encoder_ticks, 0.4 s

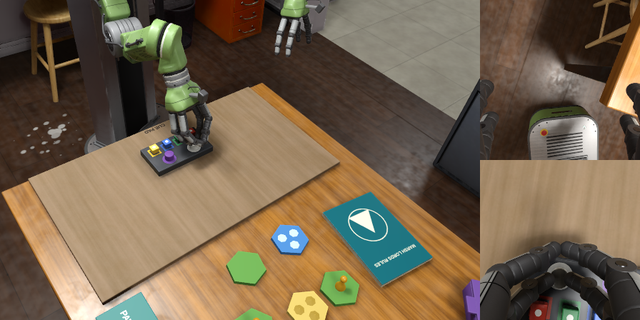R joints 29 -21 59 86 144 123 -146, 490 -393 71, 42 -10 -90, -22 -97 0, 0, tips 18 -5 146, 18 8 146, -18 11 147, -18 -14 147. L joints -7 -17 78 60 135 140 -137, 521 111 98, 19 -16 -97, -6 -99 15, 126, tips 18 74 147, 18 -74 147, -18 -74 147, -18 74 147. Torso joints 590. Camera 928 -1076 832, -29 64 -71, 87 49 7
2382,1813,2718,3023,3692,3447,381,0,18,-5,146,18,8,146,-18,11,147,-18,-14,147,1974,1850,2938,2736,3579,3643,493,126,18,74,147,18,-74,147,-18,-74,147,-18,74,147,590

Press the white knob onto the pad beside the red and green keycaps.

2384,1814,2742,3022,3677,3476,367,0,18,-2,145,18,5,145,-18,3,144,-18,-6,144,1973,1849,2938,2737,3579,3642,494,126,18,74,147,18,-74,147,-18,-74,147,-18,74,147,590
